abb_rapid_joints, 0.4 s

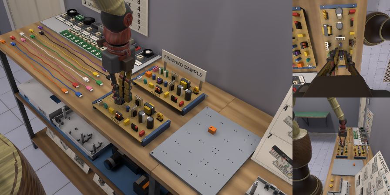R joints -3 21 40 92 1 27 98, 556 26 54, 0 0 -100, -99 11 0, 17. Torso joints 261. Camera 45 -475 668, 60 46 -65, 62 -78 1
MoveAbsJ [-2.6,20.8,40.2,91.6,0.6,27.3,98.1], vmax, fine, tool0;
g_MoveTo 17.1;
Set_torso [261.1];

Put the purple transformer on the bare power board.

MoveAbsJ [-2.3,20.8,40.2,91.6,0.6,27.4,97.9], vmax, fine, tool0;
g_MoveTo 0.0;
